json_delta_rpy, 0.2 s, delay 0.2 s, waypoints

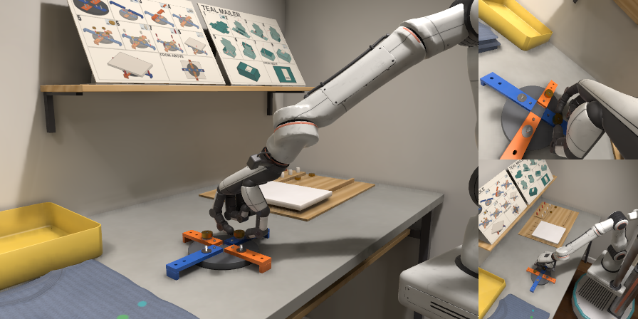R 436 423 25, 0 -1 -100, 97 22 0, 15, tips 18 40 155, 30 90 157, 9 62 104, -14 59 94, -30 57 84. Base. Camera -263 913 358, 81 -56 -18, -57 -82 0

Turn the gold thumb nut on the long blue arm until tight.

{"arm": {"position": {"x": 0.2, "y": -0.8, "z": 0.3}, "rotation": {"roll": 0.2, "pitch": 0.1, "yaw": 0.2}, "grip": 0.00, "thumb": {"thumb_x": -7.1, "thumb_y": 11.5, "thumb_z": -1.1}, "index": {"index_x": 7.8, "index_y": -10.6, "index_z": -1.6}, "middle": {"middle_x": 0.0, "middle_y": 0.0, "middle_z": -0.3}, "ring": {"ring_x": 0.0, "ring_y": 0.0, "ring_z": -0.3}, "little": {"little_x": 0.3, "little_y": 0.0, "little_z": 0.0}}, "base": {"forward": -0.2, "left": 0.4, "turn_left": 0.0}}
